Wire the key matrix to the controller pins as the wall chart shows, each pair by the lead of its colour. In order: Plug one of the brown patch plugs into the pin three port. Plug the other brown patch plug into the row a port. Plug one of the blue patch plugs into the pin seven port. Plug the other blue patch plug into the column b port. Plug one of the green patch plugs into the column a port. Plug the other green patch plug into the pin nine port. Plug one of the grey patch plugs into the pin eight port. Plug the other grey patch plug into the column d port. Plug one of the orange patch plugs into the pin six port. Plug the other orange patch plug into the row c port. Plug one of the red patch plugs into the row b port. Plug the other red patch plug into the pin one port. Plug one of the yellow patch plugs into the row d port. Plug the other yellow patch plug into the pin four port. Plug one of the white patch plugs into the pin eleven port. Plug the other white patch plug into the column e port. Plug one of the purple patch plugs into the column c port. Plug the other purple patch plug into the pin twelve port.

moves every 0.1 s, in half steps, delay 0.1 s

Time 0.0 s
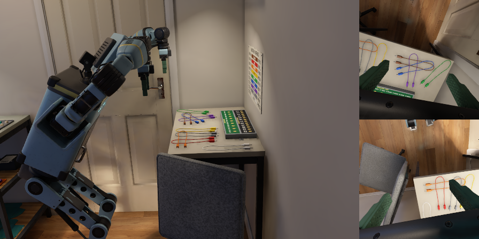C518 R457585614500600500496500600110e433555544 L473582727500600500496500600110e404549753

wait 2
R500502500 L500502500
Re501494498 Le499492504
Re501488496 Le499486504
Re501484496 Le498484507
R500504500e501484496 L500504500e500484506
Re500482494 L502502500e498478507
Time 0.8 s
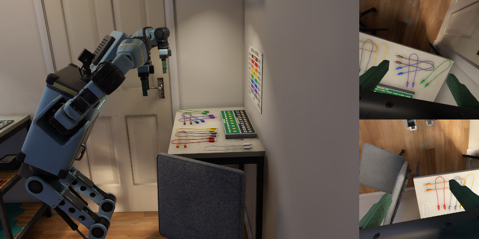C518 R457585614500600500496500600110e433552543 L473582727499600500496500600110e404546754

Re500480494 Le498476507
R502502500e499476494 Le498474507
Re499474494 L500504502e498472507
R500502500e499474494 Le498470507
Re499472494 L500502500e499468504
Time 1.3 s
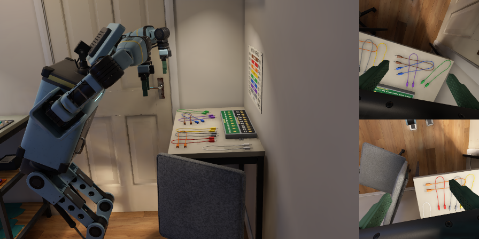C518 R457586614500600500496500600110e433546542 L473582727500600500496500600110e403539756

Re497470497 Le499468502
Re495472497 Le499468502
Re496472499 Le500468500
Re494470500 Le500466498
Re492470500 Le499466496
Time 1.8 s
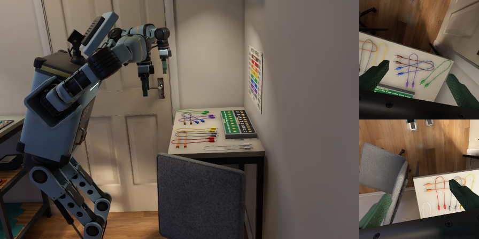C518 R457586614500600500496500600110e431538541 L473583727499600500496500600110e403530756

Re490470502 Le499468496
Re488468503 L500500500e499468494
Re487470505 L500498500e498468490
R500500498e489478505 Le498476492
Re491484504 L500500500
